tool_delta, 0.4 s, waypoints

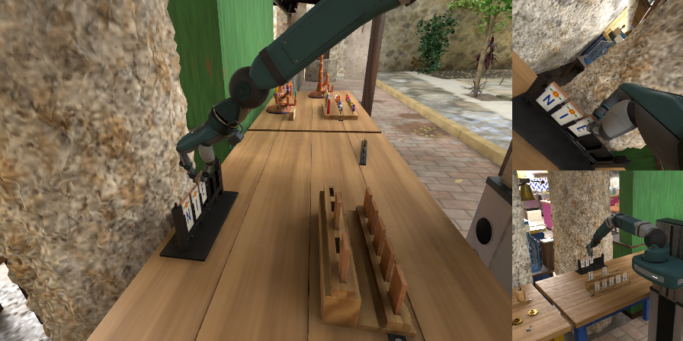R -143 265 542, -7 99 15, -98 -9 15, 2, tips 15 36 124, 19 52 126, 4 53 125. Base. Camera 387, -2 43 90, 100 4 0

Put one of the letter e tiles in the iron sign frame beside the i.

R501499510500500500498t503516494i500487495m500497498 B500500500
